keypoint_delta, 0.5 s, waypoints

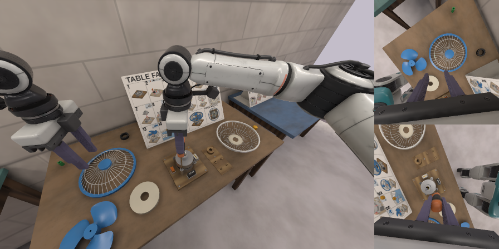R -23 342 262, 0 100 0, -2 0 -100, 29. L -311 338 216, 0 100 0, -12 0 99, 50. Base. Camera 567, 0 68 73, 100 0 0

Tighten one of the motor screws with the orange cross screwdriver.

R498500500482500461518500539 L500500500 B500500500
